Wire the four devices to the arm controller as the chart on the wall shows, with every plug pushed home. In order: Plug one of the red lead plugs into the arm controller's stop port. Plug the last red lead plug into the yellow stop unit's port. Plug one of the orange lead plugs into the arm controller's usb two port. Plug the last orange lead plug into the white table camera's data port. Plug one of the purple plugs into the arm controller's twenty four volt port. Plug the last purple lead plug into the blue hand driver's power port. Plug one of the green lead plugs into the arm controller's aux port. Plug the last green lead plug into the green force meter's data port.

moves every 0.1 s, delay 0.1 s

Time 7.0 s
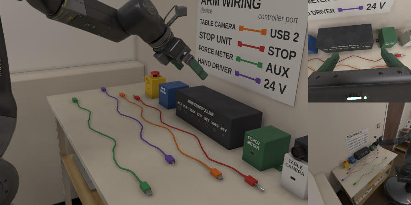C520 R529561469563571532545500411110e429484395

R499520499e500520500
R499519499e499520499
R499518500e499520499
R500519500e500520500
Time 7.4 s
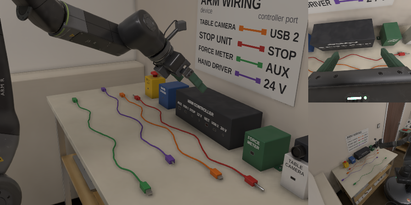C520 R529569469563571532545500411110e429491395

R500519500e500520500
R499520499e500520500
R499520499e500520500
R499519500e500520500
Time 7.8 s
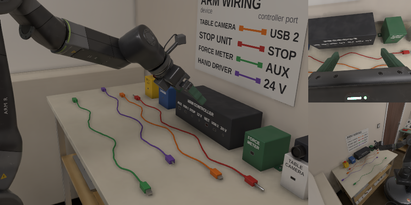C520 R529578469563571532545500411110e429500395

R500519500e500520500
R500519500e500520500
R499519500e500520499
R499516499e499520498
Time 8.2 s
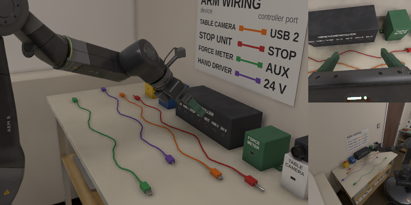C520 R529587469563571532545500411110e429509395

R499512499e498518498
R500508500e499512499
R500504500e500505500
hold
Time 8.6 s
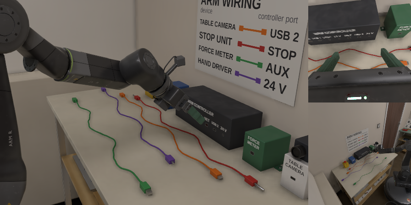C520 R529592469563571532545500411110e428516394

hold
R501502496500503500460
R504503492500507500460
R508503488500512500460
R510504484500515500500
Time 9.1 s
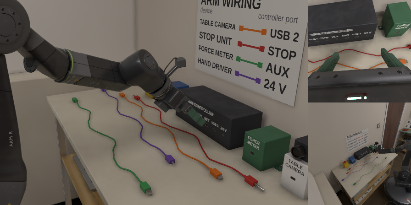C520 R530593468564571529541500409110e429517395

R510505482500517500500
R510505482500518500460
R510504482500518500470
R510504482500518500500
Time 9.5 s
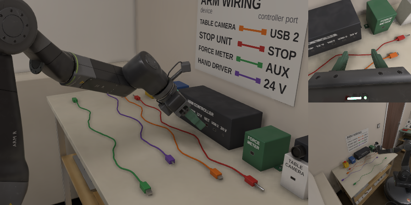C520 R535595459569571509513500401042e432518398

R510504482500518500500
R509505483500519500500
R509505483500519500500
R509505482500518500500
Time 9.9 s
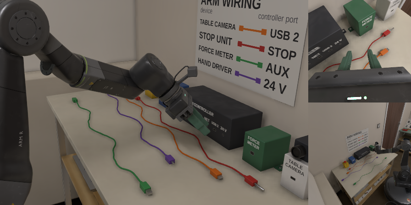C520 R540597452569572490484501401040e437519403

R508504482500518500500
R508505482500518500500
R508505483500518500500
R508505482499518500500
